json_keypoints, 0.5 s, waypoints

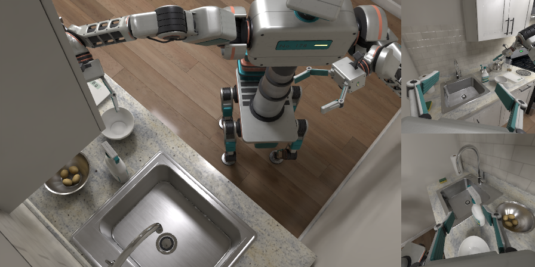R 384 -754 307, 77 30 -56, 35 -94 -2, 79. L 437 -84 487, 39 -91 -15, -89 -33 -32, 144. Camera 1036 -495 1549, -41 6 -91, 5 100 4
{"right": {"points": [292.1, -790.0, 374.8, 367.2, -707.7, 308.2, 401.5, -800.2, 305.8]}, "left": {"points": [390.1, 25.2, 504.8, 363.6, -110.8, 460.9, 509.7, -57.1, 512.6]}}

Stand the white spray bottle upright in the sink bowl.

{"right": {"points": [376.5, -846.8, 353.2, 429.8, -745.7, 293.0, 488.0, -821.7, 293.1]}, "left": {"points": [390.5, 25.1, 504.6, 363.9, -110.9, 460.7, 510.0, -57.2, 512.3]}}
